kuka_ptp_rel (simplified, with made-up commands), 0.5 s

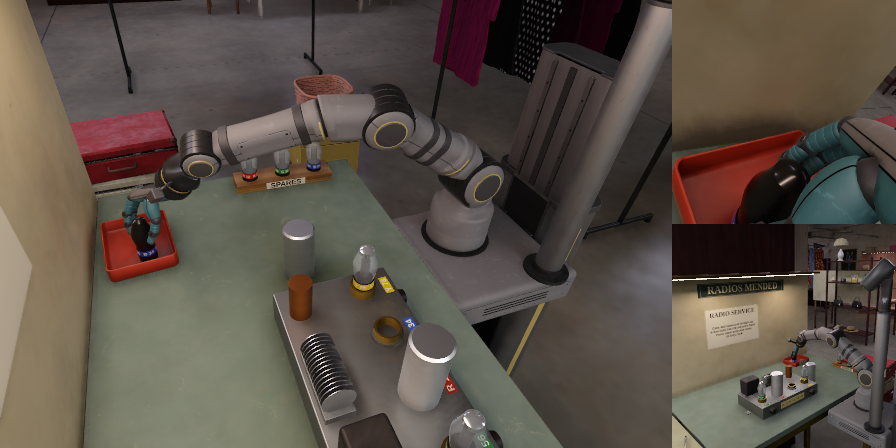R joints -4 47 -19 61 -4 34 57, 700 -103 68, 28 19 -94, 61 -79 2, 36, tips 14 13 105, 19 62 105, 4 61 106. Torso joints 470. Base. Camera 605 622 618, -30 -72 -62, -94 35 4

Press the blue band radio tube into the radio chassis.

PTP_REL {A1 -0.45, A2 -2.00, A3 -1.19, A4 -4.83, A5 -0.23, A6 7.52, A7 1.09}
GRIP(65.2)
SET_thumb({thumb_x -0.9, thumb_y -15.7, thumb_z 0.1})
SET_index({index_x -0.8, index_y 17.9, index_z 0.1})
SET_middle({middle_x -0.2, middle_y 17.9, middle_z 0.2})
